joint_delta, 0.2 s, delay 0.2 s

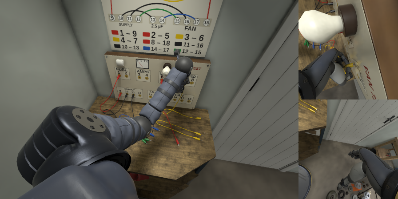R joints -9 4 -6 139 0 -101 1, 360 -193 160, -14 -6 -99, 98 10 -14, 96, tips 15 -12 123, 21 106 124, 4 106 125, -13 107 122, -28 104 102. L joints 34 15 4 91 1 -105 140, 634 372 243, 77 -16 -62, 46 -55 70, 1, tips 18 -36 106, 18 -58 108, 6 -45 63, -10 -43 56, -22 -42 51. Torso joints 815. Base. Head 49 46. Camera 102 61 728, 46 53 -72, 76 -65 0

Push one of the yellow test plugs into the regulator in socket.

R502499497498497499501500t500500500r500500500 L504499496482478533517499t504477485i505522484m500500500r500499500l500500500 B500500500 E499500
